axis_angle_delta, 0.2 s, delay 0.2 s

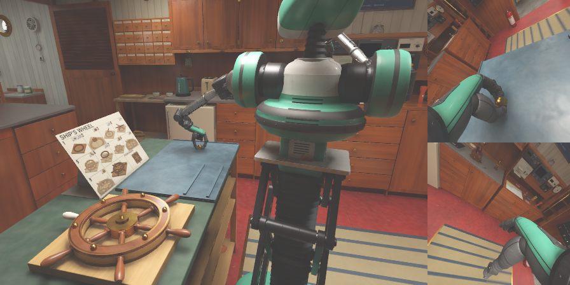R 596 15 471, 0 0 -100, 100 0 0, 96, tips 15 -12 123, 21 106 124, 4 106 125, -13 107 122, -28 104 102. L 331 595 40, 0 0 -100, -67 74 0, 23, tips 15 -28 124, 24 -66 125, 6 -66 125, -9 -41 57, -21 -40 52. Base. Camera -876 -70 558, 85 40 -34, 42 -91 -2

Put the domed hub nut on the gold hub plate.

right position: 0.0 -0.1 0.0; rotation: 0.97 -0.23 0.02 0.1
left position: -5.3 -0.8 6.6; rotation: -0.02 0.03 1.00 14.3; gripper: 0.8; thumb: 0.1 -1.8 -0.5; index: -0.2 1.0 -0.3; middle: 0.0 1.0 -0.4; ring: -0.1 -0.2 -0.1; little: 0.0 -0.1 -0.1
